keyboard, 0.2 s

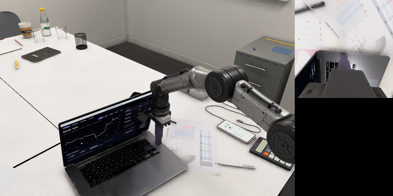R 46 669 754, -1 100 1, 58 1 -82, 0. Camera 694, 0 53 85, 100 -1 0

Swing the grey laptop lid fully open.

> w1 k3 l2
